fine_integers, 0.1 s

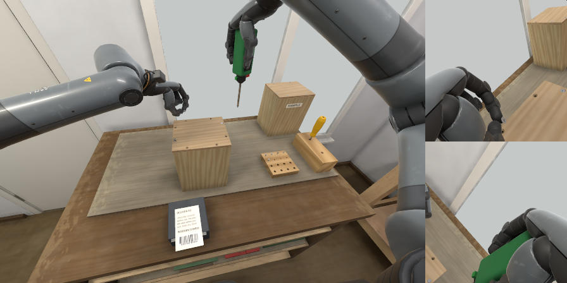R 581 -146 448, 2 -2 -100, 96 29 1, 35, tips 10 21 123, 26 70 124, 6 74 124, -15 75 121. L 589 27 294, -6 -32 -95, -91 40 -8, 0, tips 17 -38 108, 24 -52 110, 6 -44 65, -13 -42 58. Base. Head -8 43. Camera 133 -11 575, 73 -10 -68, -14 -99 0
58135,-14626,44775,18524,24991,-85,3511,1048,2054,12259,2565,7024,12439,560,7406,12418,-1508,7490,12103,58947,2671,29388,15723,-24328,3518,0,1702,-3824,10823,2434,-5194,10978,560,-4411,6487,-1344,-4205,5840,0,0,0,-1367,7487

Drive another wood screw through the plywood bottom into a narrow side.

58085,-14626,44855,18518,24976,-94,2014,1949,6747,10175,2392,4420,11465,560,5849,11922,-1411,6814,11990,58655,3120,29490,15708,-22602,4306,0,1809,-4327,10592,2440,-4736,10725,560,-4412,6477,-1323,-4130,5901,0,-1,-1,-1367,7484
